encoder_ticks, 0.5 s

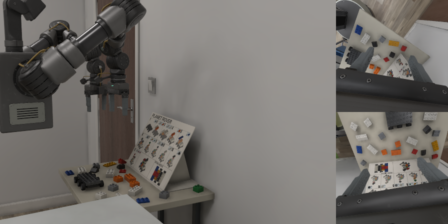R joints 131 12 -119 120 -54 26 -164, 430 -101 326, 0 0 -100, 0 100 0, 110. L joints 125 28 -125 118 -61 20 99, 470 219 289, 0 1 -100, 97 23 0, 80. Torso joints 793. Base. Camera -253 -1456 571, 56 81 -16, 82 -57 1
3539,2187,693,3412,1436,2341,178,110,3476,2362,631,3394,1349,2272,3176,80,793,0,0,2048

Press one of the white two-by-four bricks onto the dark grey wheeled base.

3538,2187,693,3412,1437,2340,178,110,3431,2333,610,3445,1400,2195,2984,80,794,0,0,2048
